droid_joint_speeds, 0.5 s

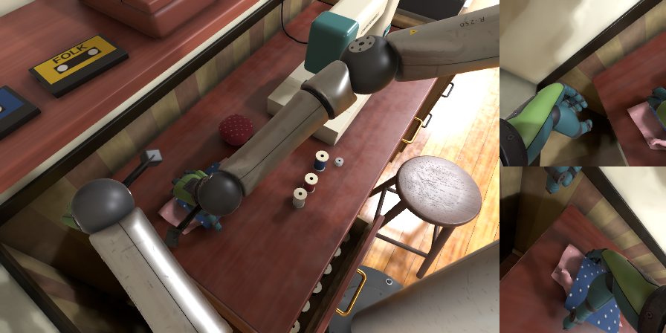R joints 63 -5 -97 57 -150 73 -88, 596 82 13, -2 -7 -100, 97 -24 0, 96, tips 15 -26 116, 21 116 119, 4 111 123, -12 108 120, -29 120 89. L joints 40 20 -29 75 23 -69 18, 688 206 107, 0 0 -100, -100 7 0, 27, tips 15 -26 124, 21 -68 125, 4 -68 126, -12 -67 122, -27 -70 109. Camera 335 288 648, 27 -48 -83, -89 -46 -2

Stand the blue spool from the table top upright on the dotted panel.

[0.03, 0.02, 0.01, 0.07, 0.02, 0.05, 0.00, 0.00, -0.004, 0.011, 0.009, 0.000, -0.006, 0.002, 0.000, 0.010, -0.007, 0.000, 0.013, -0.007, 0.000, 0.003, -0.006, 0.00, 0.00, 0.00, 0.00, 0.00, 0.00, 0.00, 0.72, 0.000, 0.000, 0.000, 0.000, 0.000, 0.000, 0.000, 0.000, 0.000, 0.000, 0.000, 0.000, 0.000, 0.000, 0.000]
